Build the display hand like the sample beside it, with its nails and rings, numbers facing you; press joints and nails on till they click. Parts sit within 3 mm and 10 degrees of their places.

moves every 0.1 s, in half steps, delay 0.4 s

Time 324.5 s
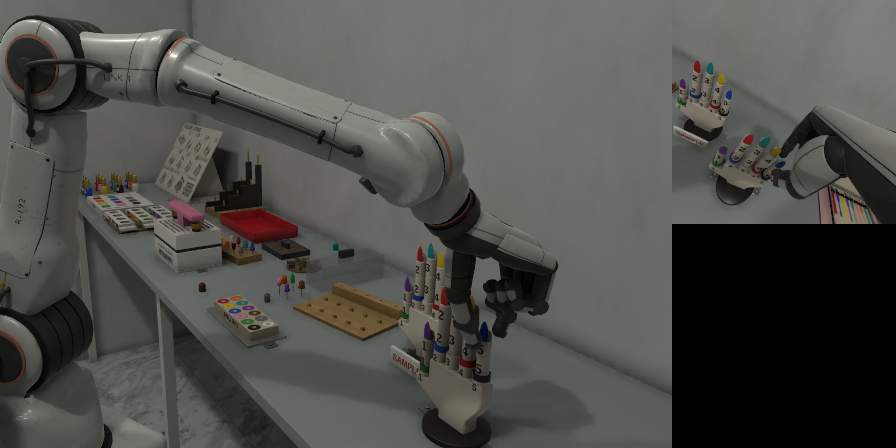C515 R550580429507599509588490547011t521544677i522590678m509562601r486558589l469556580e420498423

R497490500r500499502
R497476500m500500501
R498456499t500497500i499503500l501499501
R500434500
R497412500t500497500
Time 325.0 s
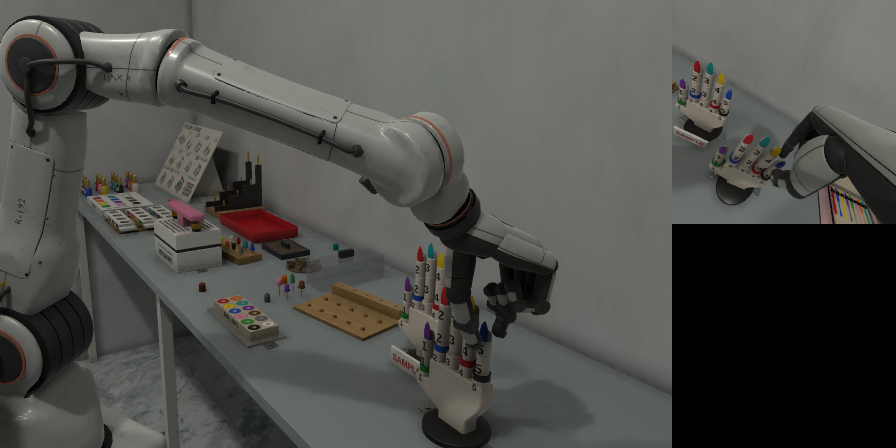C515 R550580429507599509588490547011t521544677i522589678m509562605r486558593l469556582e420498423

R496392499
R495384496i500501500m499500500
R494386498
R492404497
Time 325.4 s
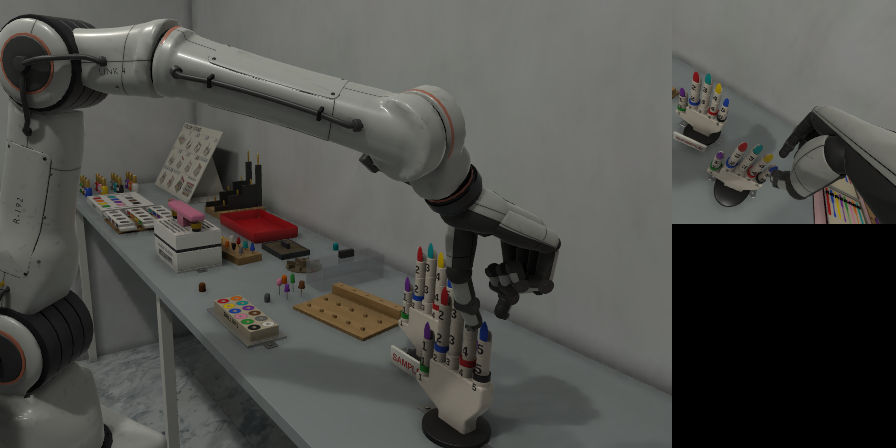C515 R550571429507599509588489547014t521541677i522591678m509562606r486557594l470555585e419498423

R491426495i500501500
R483450489
R471470482i500501500
R463490479i500501500m499500500
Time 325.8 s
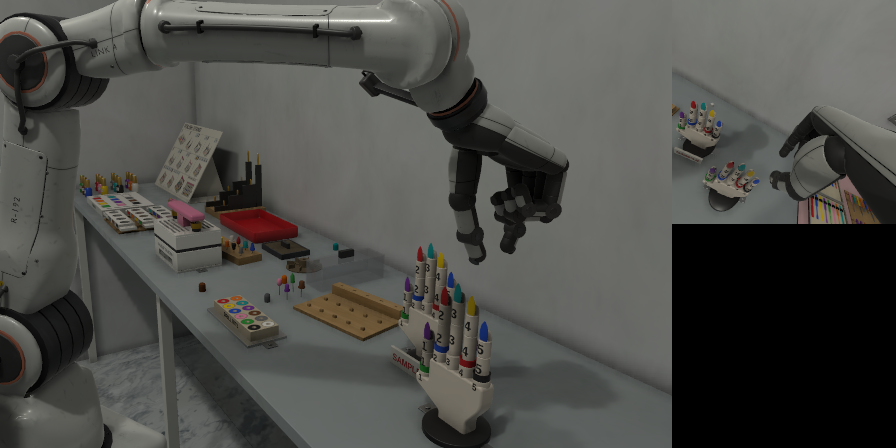C515 R549547428507599509588489547015t521540677i522591678m508562606r486557594l470555585e417498423

R463510479i500501500
R474524485i500501500
R485528491i501501500m499499499
R494522498
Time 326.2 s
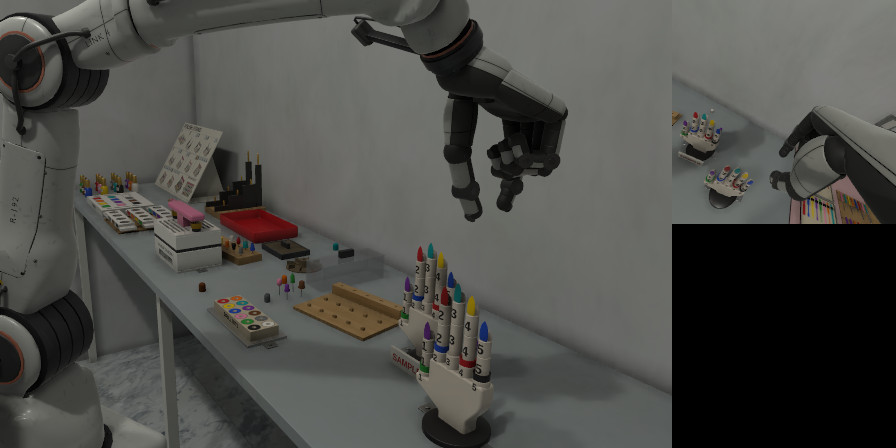C515 R545535426507599509588489547015t521540677i522591678m508562606r486557594l470555585e416498423

Rm498499499
R499502502i500501501m499500500
Ri501501501
Ri501501500m499500500
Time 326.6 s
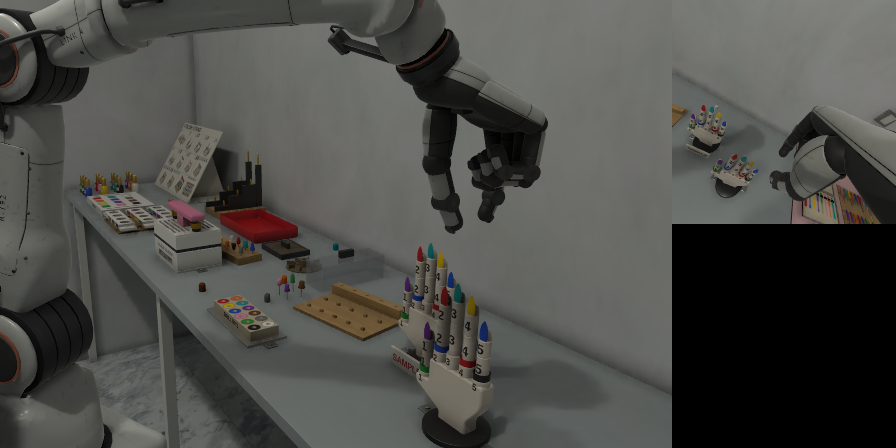C515 R540538422507599509588489547015t521540677i523591678m508563606r486557594l470555585e411497424

Ri501500500
Ri501501500
Ri501501500m499500500
hold
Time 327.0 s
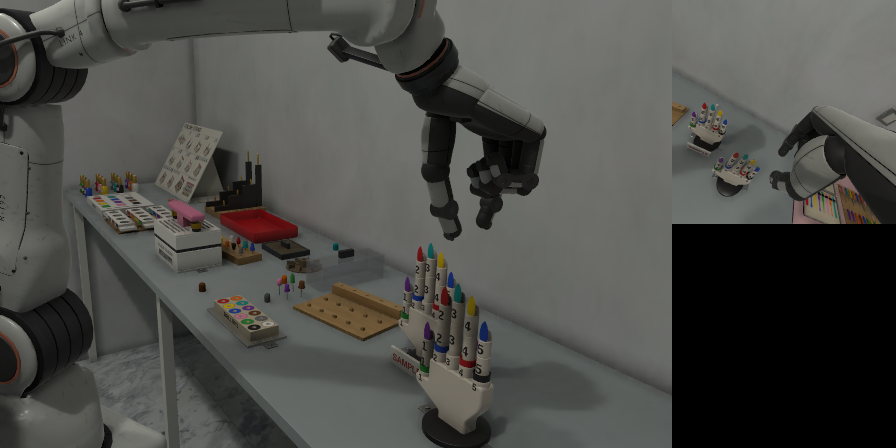C515 R539540422507599509588489547015t521540677i525592679m506562605r486557594l470555585e411497424

hold
hold
Rm499500500
hold
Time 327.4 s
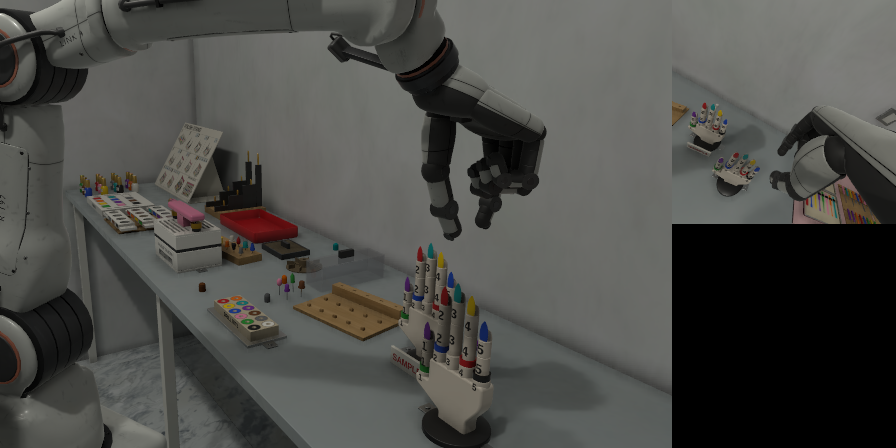C515 R539540422507599509588490547015t521540677i527592678m505562606r486557594l470555585e411497424

Ri501500500
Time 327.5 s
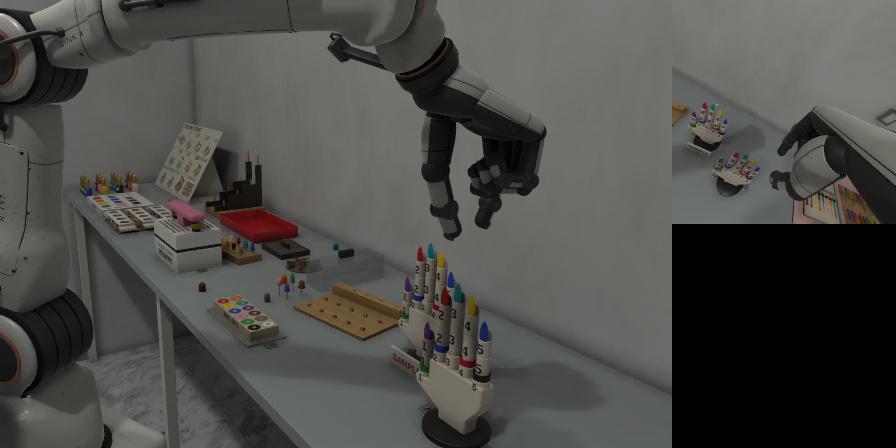C515 R539540422507599509588490547015t521540677i527592678m505562606r486557594l470555585e411497424

Rm499500500
hold
hold
Rm499500500
Ri500501500
Rm499500500
Ri500501500m499500500
Ri501500500
Rm498500500
hold
hold
hold
Ri500501500
Rm499500500
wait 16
Rr499500500
hold
hold
hold
hold
hold
hold
hold
hold
hold
hold
hold
hold
Rr501500500
hold
hold
hold
hold
hold
hold
hold
Rr499500500
hold
hold
hold
hold
hold
hold
hold
hold
hold
hold
hold
hold
Rr501500500
hold
hold
hold
hold
hold
hold
hold
hold
Rr499500500
hold
hold
hold
hold
hold
hold
hold
hold
hold
hold
hold
Rr501500500
hold
hold
hold
hold
hold
hold
hold
hold
hold
hold
Rr499500500
hold
hold
hold
hold
hold
hold
hold
hold
hold
hold
hold
Rr501500500
hold
hold
hold
hold
hold
hold
hold
hold
hold
hold
hold
hold
Rr499500500
hold
hold
hold
hold
hold
hold
hold
hold
hold
hold
hold
Rr501500500
done
